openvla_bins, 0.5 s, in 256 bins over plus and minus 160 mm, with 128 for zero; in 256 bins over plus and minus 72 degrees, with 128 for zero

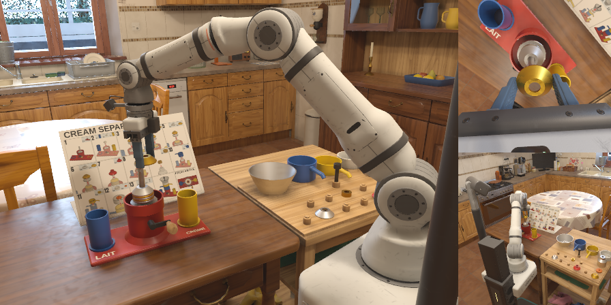R -222 18 1001, 3 94 33, 22 -33 92, 56. Base. Camera 582, -3 -94 -33

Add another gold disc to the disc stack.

119 133 126 128 128 128 112 128 128 128
